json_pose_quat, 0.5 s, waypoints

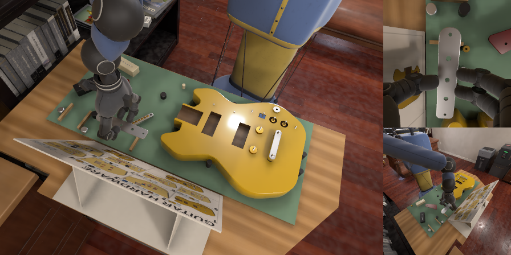R 914 -108 73, 0 0 -100, -98 -20 0, 24, tips 0 -24 159, 15 23 160, -15 23 160. Base. Camera 1154 244 716, -47 -24 -85, -56 82 8
{"arm": {"position": [0.914, -0.108, 0.073], "rotation": [0.000, 0.776, -0.631, 0.002], "gripper": 0.024, "thumb": [0.000, -0.024, 0.159], "index": [0.015, 0.023, 0.160], "middle": [-0.015, 0.023, 0.160]}, "base": [0.000, 0.000, 0.000]}

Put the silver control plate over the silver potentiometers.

{"arm": {"position": [0.813, 0.011, 0.098], "rotation": [0.002, 0.776, -0.630, 0.001], "gripper": 0.009, "thumb": [0.000, -0.015, 0.154], "index": [0.015, 0.015, 0.157], "middle": [-0.015, 0.016, 0.158]}}
